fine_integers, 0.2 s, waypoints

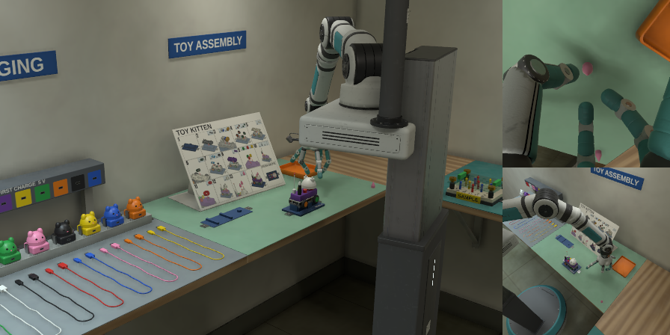R 419 -518 63, 0 1 -100, -62 -78 0, 35, tips 0 -26 146, 112 -36 130, 15 20 146, -15 20 146, -112 -36 129. Base. Camera -467 1634 811, 45 -84 -30, -88 -48 0
41930,-51814,6263,-29606,10282,109,3469,0,-2566,14622,11182,-3602,12975,1483,2017,14623,-1517,2030,14629,-11232,-3648,12928,0,0,0

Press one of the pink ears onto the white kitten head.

42065,-51992,5141,-29746,10041,28,3606,0,-2634,14645,11262,-3617,12897,1544,2086,14655,-1580,2099,14662,-11221,-3628,12988,-7,2,-2
